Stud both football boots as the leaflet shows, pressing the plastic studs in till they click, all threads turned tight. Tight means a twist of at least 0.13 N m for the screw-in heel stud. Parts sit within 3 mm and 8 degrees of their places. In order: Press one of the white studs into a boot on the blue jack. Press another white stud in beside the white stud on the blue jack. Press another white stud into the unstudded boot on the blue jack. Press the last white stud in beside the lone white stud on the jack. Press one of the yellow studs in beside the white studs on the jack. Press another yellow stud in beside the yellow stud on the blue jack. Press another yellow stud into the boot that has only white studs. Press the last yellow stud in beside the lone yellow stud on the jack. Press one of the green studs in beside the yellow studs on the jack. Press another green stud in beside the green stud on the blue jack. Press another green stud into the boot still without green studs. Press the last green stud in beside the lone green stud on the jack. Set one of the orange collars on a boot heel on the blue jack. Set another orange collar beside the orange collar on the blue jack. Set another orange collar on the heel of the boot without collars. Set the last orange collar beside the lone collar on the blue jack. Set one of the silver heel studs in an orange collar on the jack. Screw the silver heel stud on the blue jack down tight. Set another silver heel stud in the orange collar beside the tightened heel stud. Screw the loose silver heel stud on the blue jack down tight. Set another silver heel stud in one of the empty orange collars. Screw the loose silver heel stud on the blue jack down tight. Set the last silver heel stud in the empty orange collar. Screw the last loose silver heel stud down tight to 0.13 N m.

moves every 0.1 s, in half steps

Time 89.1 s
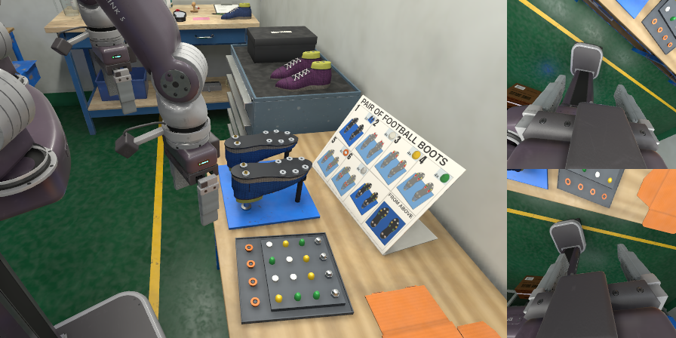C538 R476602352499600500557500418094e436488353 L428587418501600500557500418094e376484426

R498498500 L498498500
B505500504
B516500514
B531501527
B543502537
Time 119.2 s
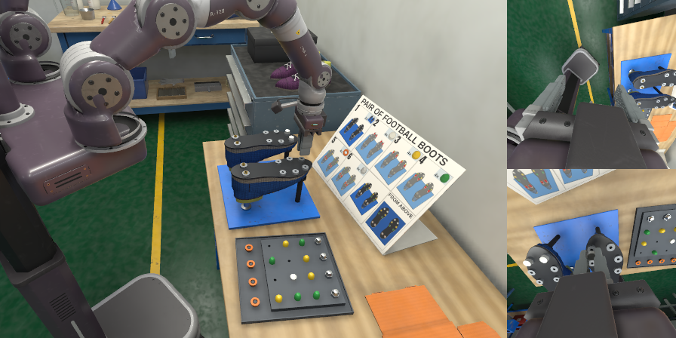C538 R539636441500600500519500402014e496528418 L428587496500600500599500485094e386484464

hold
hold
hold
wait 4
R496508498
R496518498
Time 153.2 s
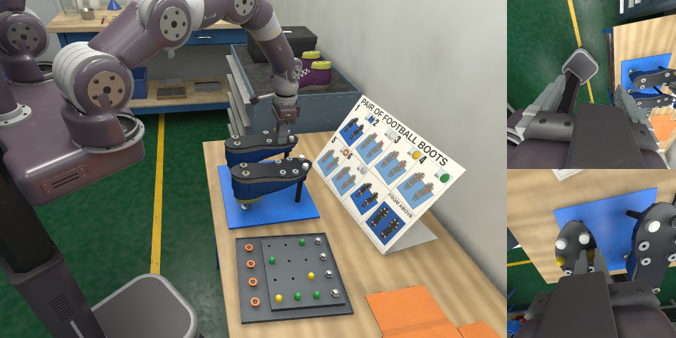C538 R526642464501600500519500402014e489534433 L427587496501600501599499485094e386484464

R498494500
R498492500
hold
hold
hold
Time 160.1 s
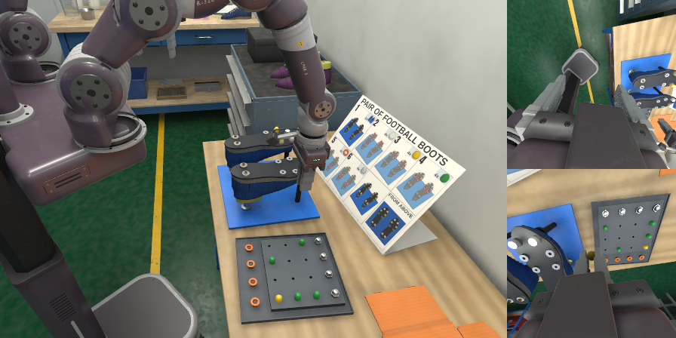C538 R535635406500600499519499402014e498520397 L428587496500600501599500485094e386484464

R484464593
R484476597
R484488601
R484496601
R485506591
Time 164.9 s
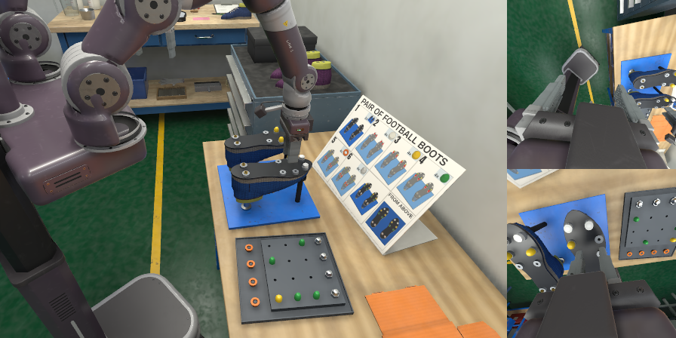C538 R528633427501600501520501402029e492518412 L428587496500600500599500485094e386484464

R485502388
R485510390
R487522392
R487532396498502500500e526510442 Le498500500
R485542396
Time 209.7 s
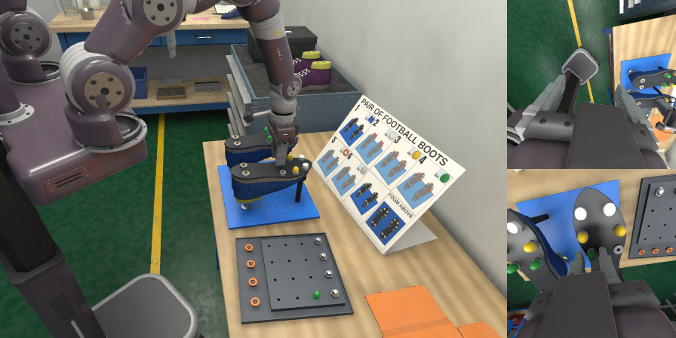C538 R521641437501600500520500402029e491523419 L428587496500600500599500485094e386484464

R498498498
R500498500
R500488500
R498474496
R502460476
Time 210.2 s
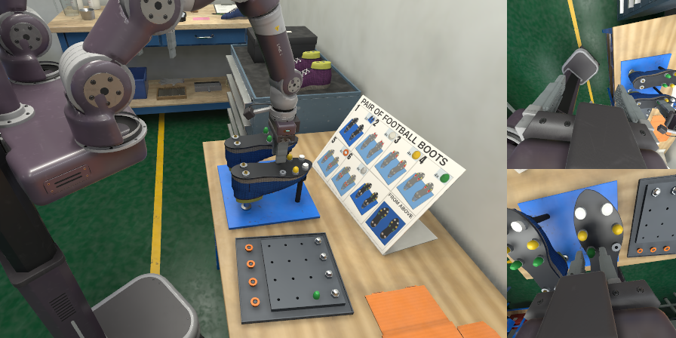C538 R522637436500600500520500402029e490521418 L428587496500600500599500485094e386484464

R509454453
R516470423
R520490404
R523504396
R527512396
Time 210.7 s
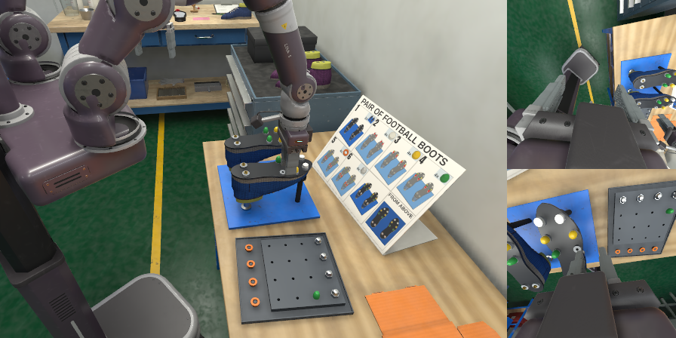C538 R527633413500600501520501402029e492515404 L428587496500600500599500485094e386484464

R525526398
R520536402
R520544404
R520548406
R522552408
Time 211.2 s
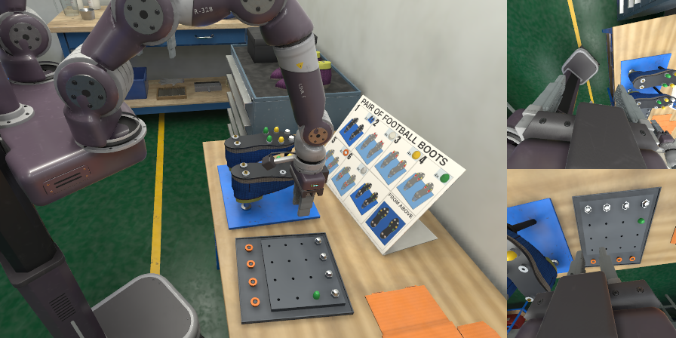C538 R533644388500600501520501402029e500523388 L428587496500600500599500485094e386484464

R522552408
R522552408
R522552408
R520552408
R519552410
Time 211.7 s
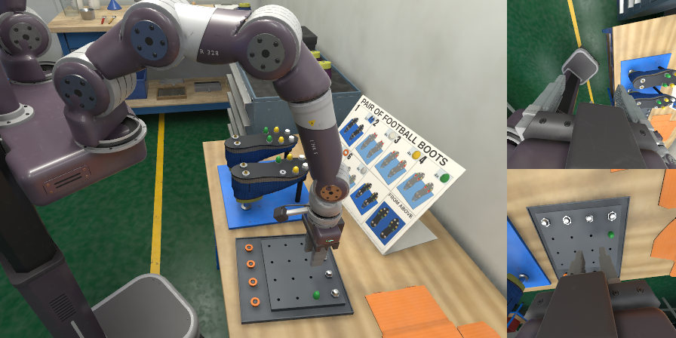C538 R538658363499600501520501402029e506538371 L428587496500600500599500485094e386484464

R516558425
R512562445
R505550470
R501534490
R498518498
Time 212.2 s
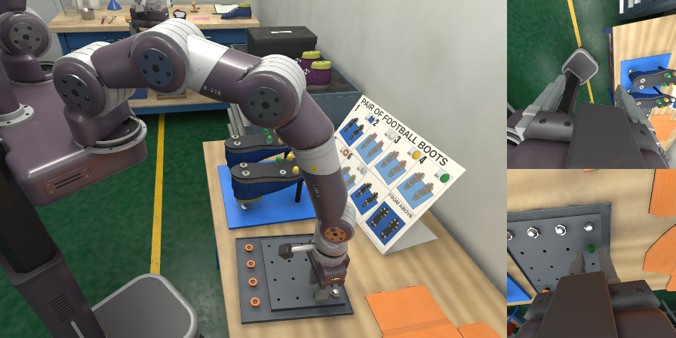C538 R541671353500600501520501402029e507552363 L428587496500600500599500485094e386484464

R498504500
hold
hold
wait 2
R498498502
hold
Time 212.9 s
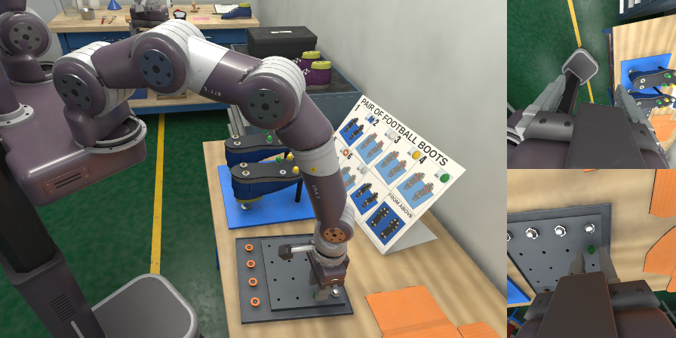C538 R541672353500600500520500402029e507553363 L428587496500600500599500485094e386484464

R498498502
hold
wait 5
R498508500
R498520500
R498524498
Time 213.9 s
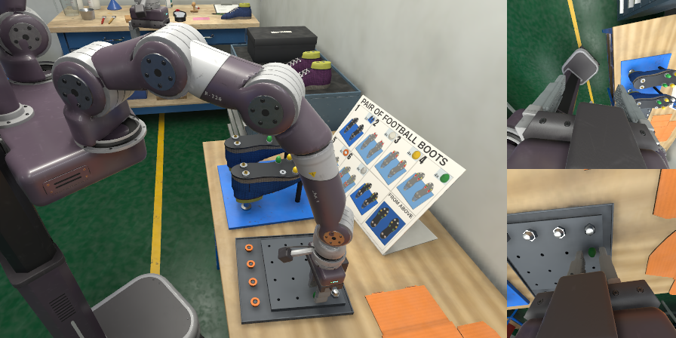C538 R541675353500600500520500402029e508556363 L428587496500600500599500485094e386484464

R498522498
R498512500
hold
hold
R496498500
hold
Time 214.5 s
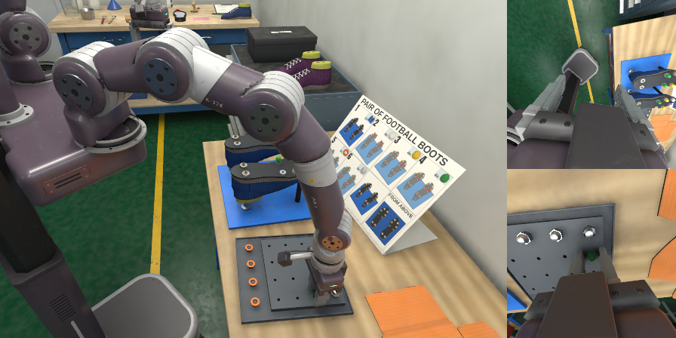C538 R541677353500600500520500402029e508559363 L428587496500600500599500485094e386484464

R498498500500500500471
hold
hold
hold
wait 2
R498484500
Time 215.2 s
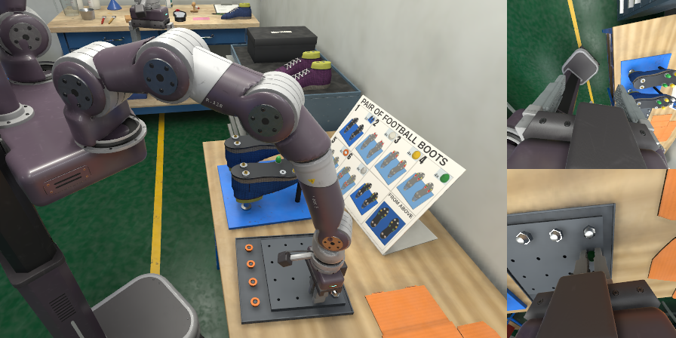C538 R541677353500600500520500402014e508559363 L428587496500600500599500485094e386484464

R498468502
R495444512
R489424527
R483424552
R478430576
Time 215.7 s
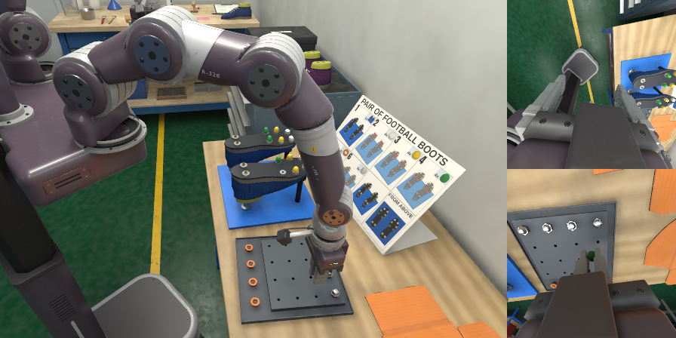C538 R540663359501600500520500402014e507544367 L428587496500600501599500485094e386484464

R475436588
R475440590
R475442590
R475442590
R472440592
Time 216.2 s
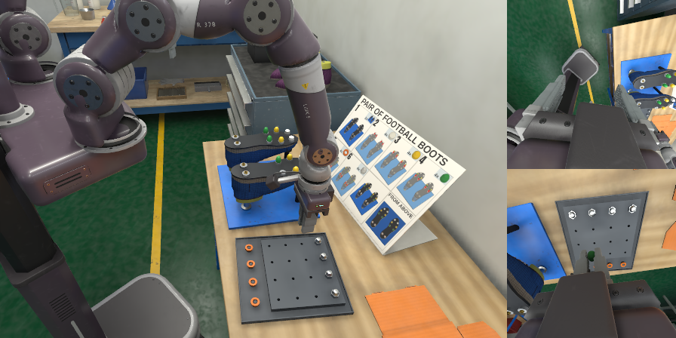C538 R534647383501600500520500402014e502527383 L428587496500600501599500485094e386484464

R472440592
R474440592
R474442594
R474454598
R472470600
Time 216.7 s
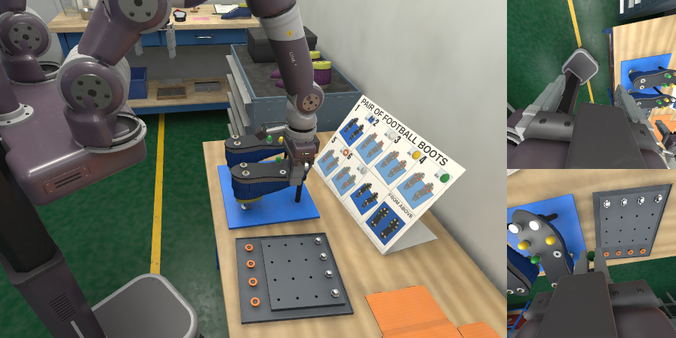C538 R528632408501600500520499402014e493515399 L428587496500600501599500485094e386484464

R474492596
R477510584
R485522551
R494526519
R498518504
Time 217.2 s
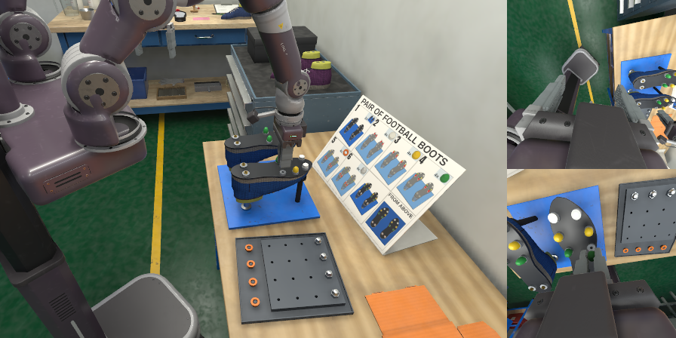C538 R524635425500600500520500402014e491518410 L428587496500600500599500485094e386484464

hold
hold
hold
hold
hold
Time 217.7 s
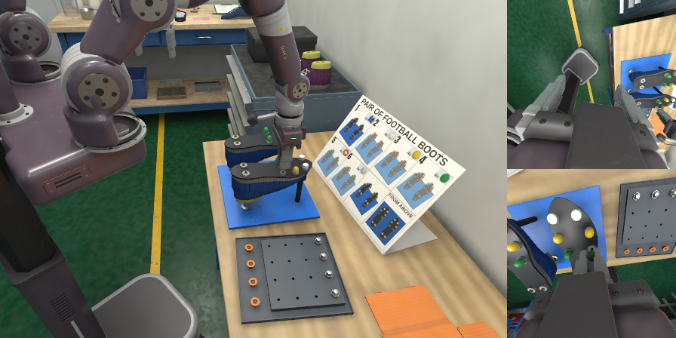C538 R524636425500600500520500402014e491518410 L428587496500600500599500485094e386484464

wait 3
R496498498
hold
R498498498
hold
hold
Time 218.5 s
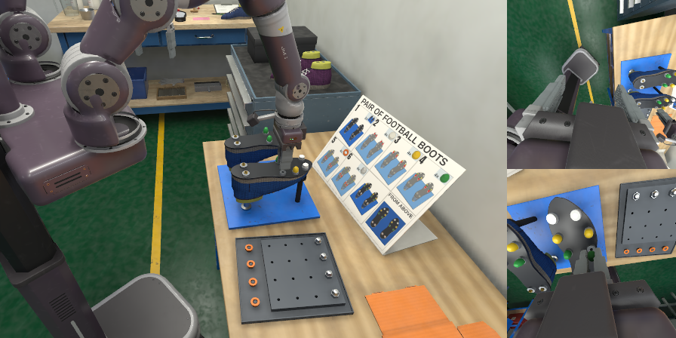C538 R524636424500600500520500402014e491518410 L428587496500600500599500485094e386484464

hold
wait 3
R496508500
R496518500
R498518500
R498512500
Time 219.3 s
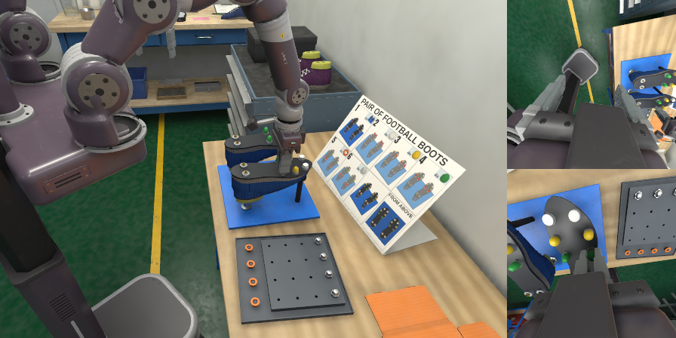C538 R524640425500600500520500402014e493521411 L428587496500600500599500485094e386484464

R498508500
R498506500
hold
hold
R498500500
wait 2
R498508500
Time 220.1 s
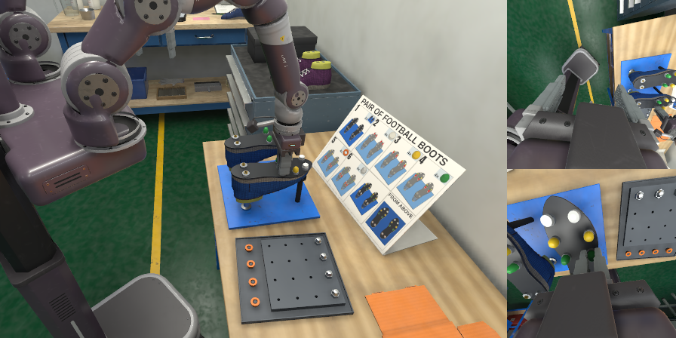C538 R524641425500600500520500402014e493522411 L428587496500600500599500485094e386484464

R498514500
R496520500
R496524500
R496526500
hold
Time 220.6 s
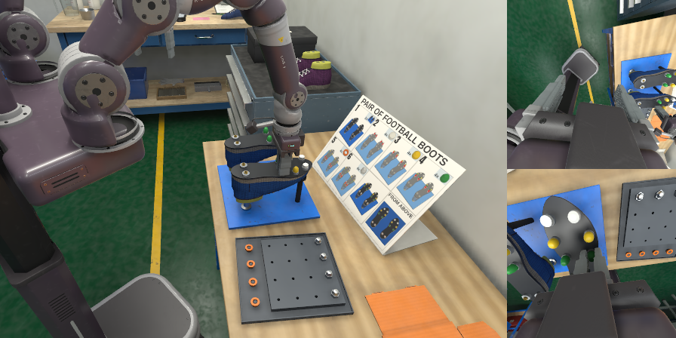C538 R524641425501600500520500402014e494523411 L427587496501600501599499485094e386484464

hold
hold
R496508500
R496496500
R496492500
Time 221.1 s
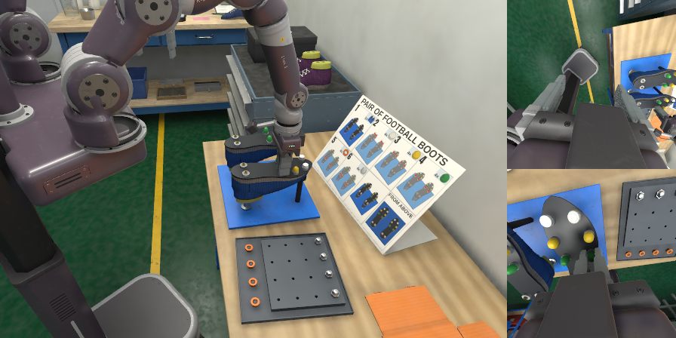C538 R524642425500600500520500402014e493522411 L428587496500600500599500485094e386484464

hold
hold
hold
R496492500500500500515
hold
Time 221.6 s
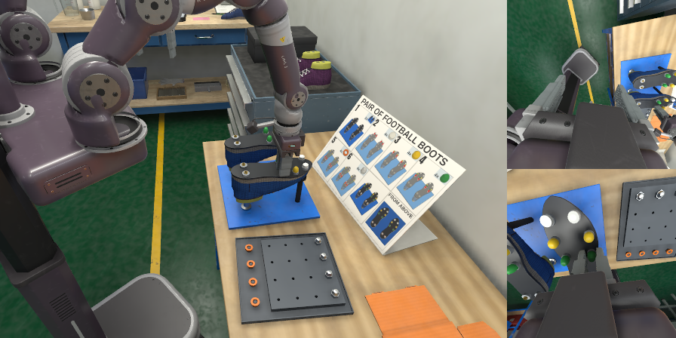C538 R524641425501600500520500402029e493522411 L428587496500600500599500485094e386484464

hold
hold
R498498500
R500486500
R496472496
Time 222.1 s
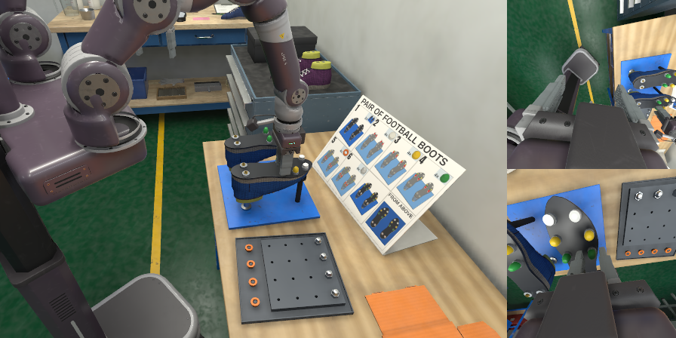C538 R524639425500600500520500402029e492521411 L428587496500600500599500485094e386484464

R484460478
R470456457
R457474433
R448498416
R449528414498502502500e514500461 Le502502502
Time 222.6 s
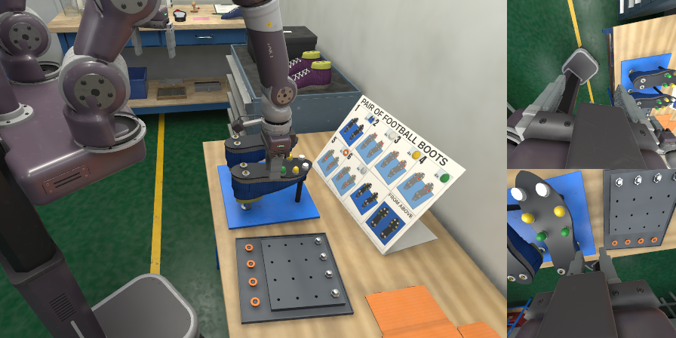C538 R515633412501600501520501402029e488511402 L428587496500600500599500485094e386484464

R452554421
R460574436
R464586444
R467588448e553578473 Le500502500
R467590450e553584469
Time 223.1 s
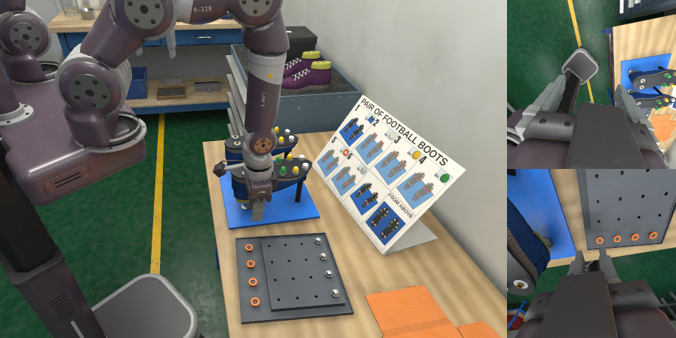C538 R504655393499600500519500402029e499525394 L428587496500600500599500485094e386484464

R474588459
R481582470
R488560485
R492538495
R496518500
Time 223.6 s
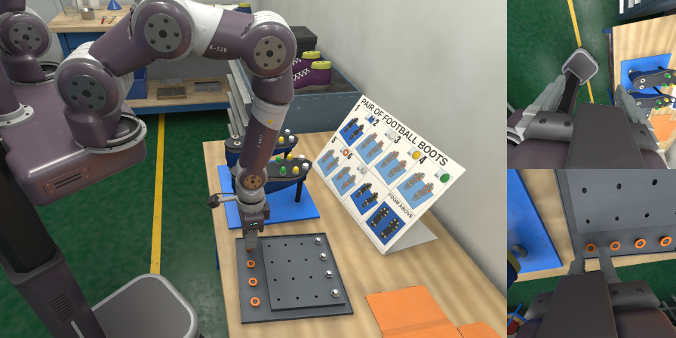C538 R501671388499600500519500402029e506543389 L428587496500600500599500485094e386484464

hold
hold
hold
hold
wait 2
R498510502
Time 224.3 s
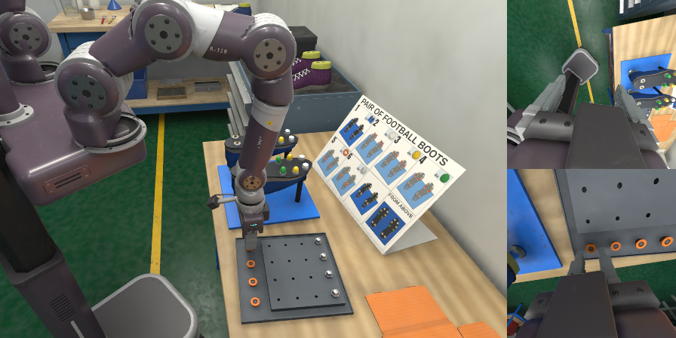C538 R501672388500600500519500402029e506544389 L428587496500600500599500485094e386484464

R498524502
R498530500
R498528500
R498518500
hold
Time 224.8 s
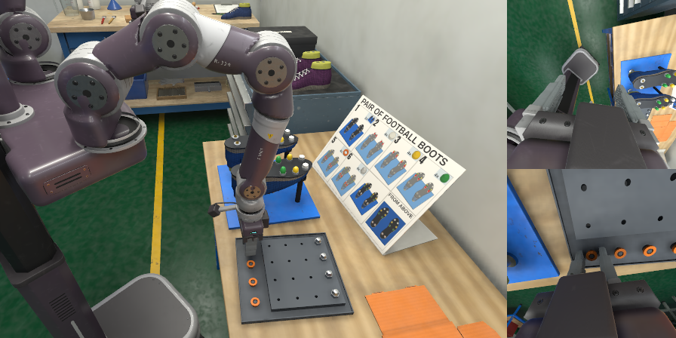C538 R501679388500600500519500402029e507552389 L428587496500600500599500485094e386484464

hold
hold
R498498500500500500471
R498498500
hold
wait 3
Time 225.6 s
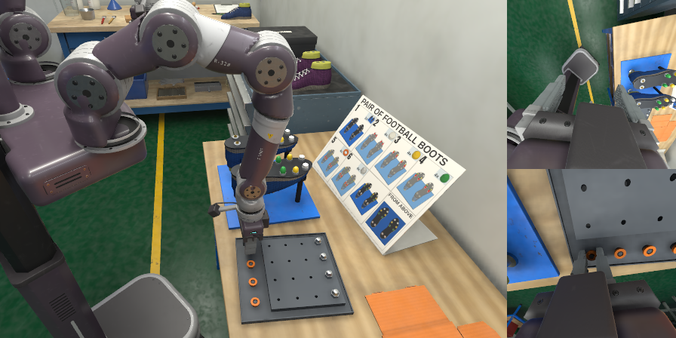C538 R501679388500600500519500402020e507551389 L428587496500600500599500485094e386484464

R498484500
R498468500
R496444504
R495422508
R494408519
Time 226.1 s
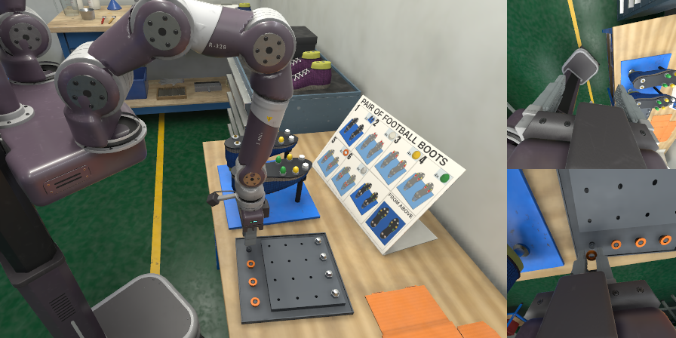C538 R501667389500600500519500402021e504540390 L428587496500600500599500485094e386484464

R493400531
R492398537
R490400541
R489406549
R488412557
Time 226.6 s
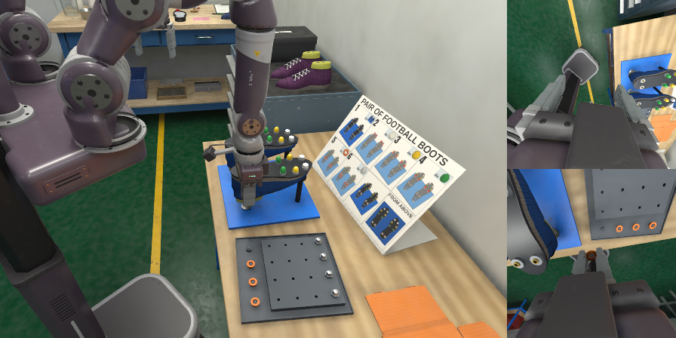C538 R499641399500600500519500402020e492514398 L428587496500600500599500485094e386485464

R486430575
R485452591500500500500
R481474603
R479490606
R479498608
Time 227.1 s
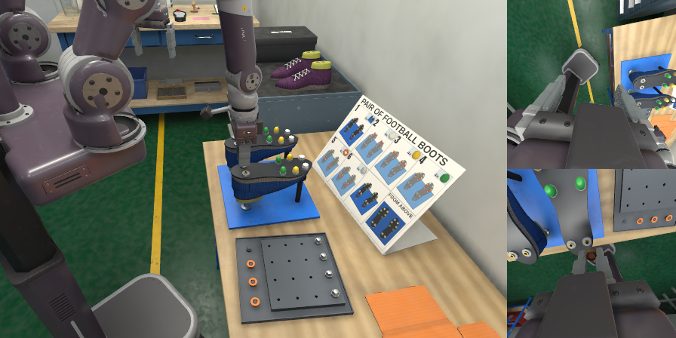C538 R496630423501600499519499402020e479506413 L428587496500600501599500485094e386484464

R479500608
R479500606
R479500606
R479500606
R481502607
